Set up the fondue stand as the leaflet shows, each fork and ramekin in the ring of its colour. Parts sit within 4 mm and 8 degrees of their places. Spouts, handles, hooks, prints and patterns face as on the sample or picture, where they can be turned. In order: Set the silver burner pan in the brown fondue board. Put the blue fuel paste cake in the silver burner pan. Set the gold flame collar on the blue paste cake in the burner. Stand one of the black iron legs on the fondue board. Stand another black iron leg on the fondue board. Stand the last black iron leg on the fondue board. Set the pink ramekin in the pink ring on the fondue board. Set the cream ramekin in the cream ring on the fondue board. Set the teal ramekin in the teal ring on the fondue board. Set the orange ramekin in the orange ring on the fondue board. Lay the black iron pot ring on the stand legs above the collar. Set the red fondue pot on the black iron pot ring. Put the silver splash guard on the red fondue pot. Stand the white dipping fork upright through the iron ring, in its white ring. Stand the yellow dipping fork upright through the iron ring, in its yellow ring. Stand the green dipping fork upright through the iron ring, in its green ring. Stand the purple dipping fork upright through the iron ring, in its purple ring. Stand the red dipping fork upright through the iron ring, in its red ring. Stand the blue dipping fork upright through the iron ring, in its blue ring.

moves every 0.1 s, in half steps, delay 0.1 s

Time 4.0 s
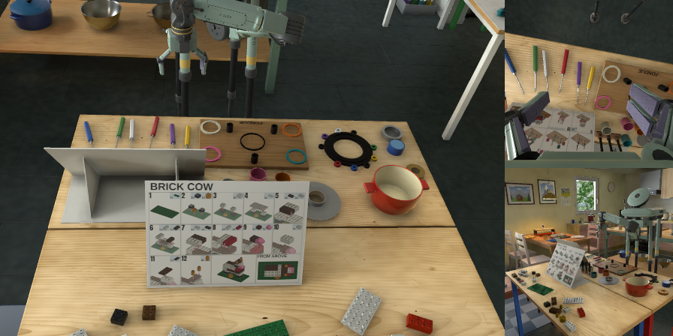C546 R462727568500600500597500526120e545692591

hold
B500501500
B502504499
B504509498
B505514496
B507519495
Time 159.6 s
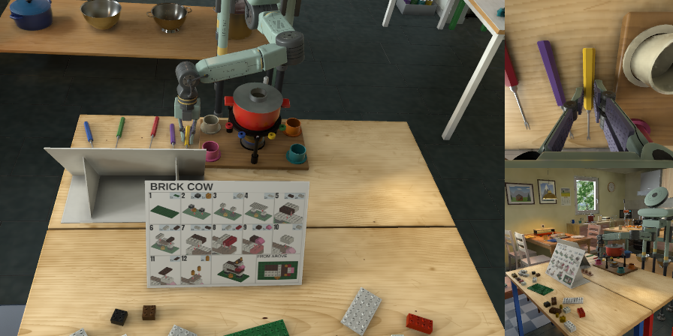C546 R467785554500600491600500506016e550712594

R500472500500494506500
R502452499502488514500
R501436497502482521500
R505426496505476526500
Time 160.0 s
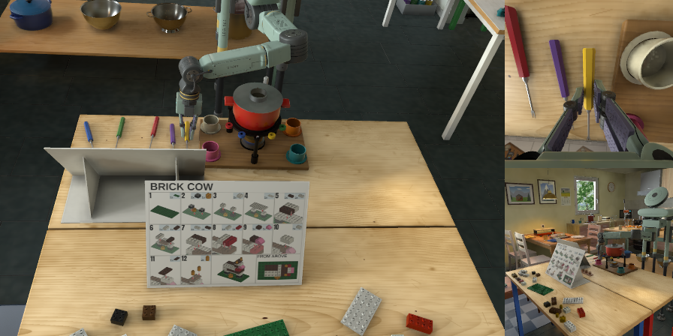C546 R468778554494599491599507512016e552710595

R506422493507474527500
R511424489508474529500
R514426486510476528500
R520426481511474530500
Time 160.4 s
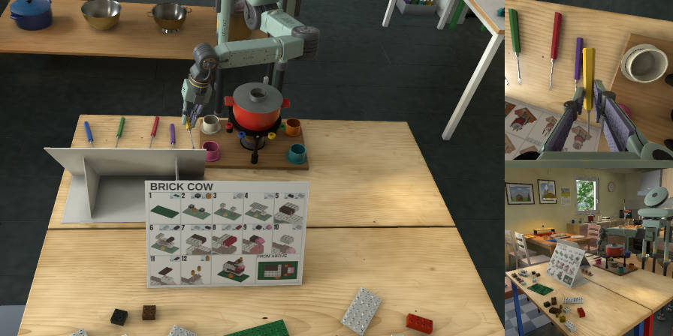C546 R469762552476597493592525530016e562708599

R525432477512476528500
R533440469512476528500
R538446462514476529500
R546454459516476528500
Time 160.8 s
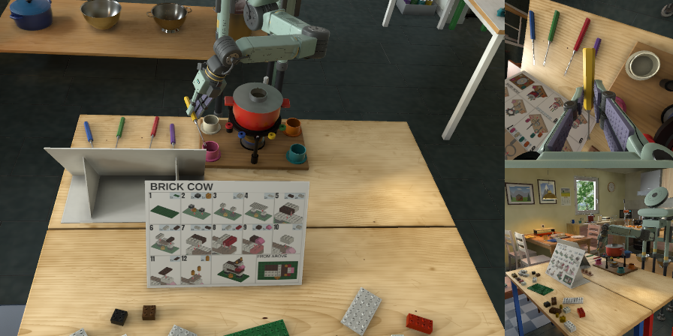C546 R475748547458591495578539548016e570709603

R551460457516476528500
R554462458516478528500
R557462461518478527500
R559462465521480528500
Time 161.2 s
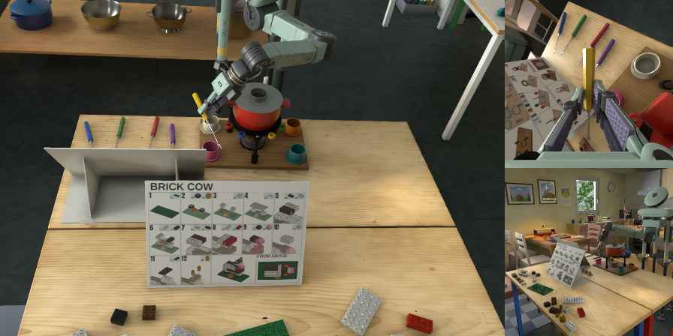C546 R485740538441581497560546565016e577714606

R557462470520480526500
R559460471521480528500
R561460475522482528500
R563460480522484528500
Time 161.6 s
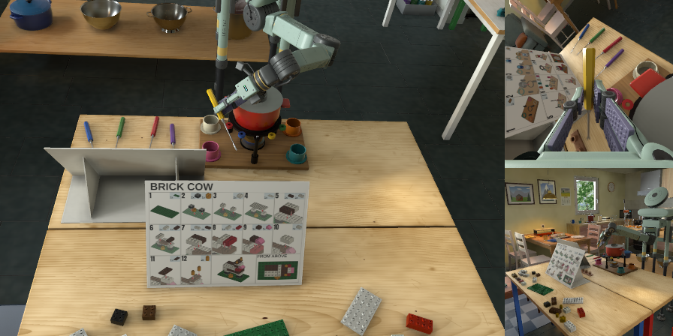C546 R498731532426568499541546579016e581719609

R565462484523484525500
R566460487523486525500
R563462491524488527500
R565462495524488527500
